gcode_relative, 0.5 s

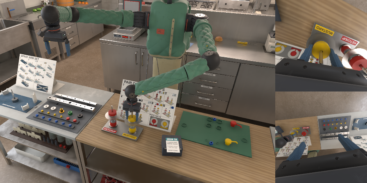R 864 -518 582, 0 0 -100, 0 -100 0, 110. L 801 -116 137, 0 0 -100, 0 -100 0, 55. Base. Camera 1820 171 1044, -81 -20 -55, -24 97 0

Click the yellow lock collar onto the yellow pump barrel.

T1 G91 G1 X-1.3 Y0.2 Z0.9
T2 G91 G1 X-0.9 Y0.2 Z4.4 A0.0 B0.0 C0.0 S45.3
